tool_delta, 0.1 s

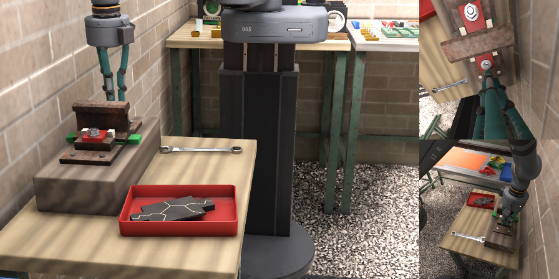R -233 367 1179, 1 100 1, -94 1 -34, 18. Base. Camera 521, 0 37 93, 100 1 0

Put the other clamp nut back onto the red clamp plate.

R513508497500500455494 B500500500
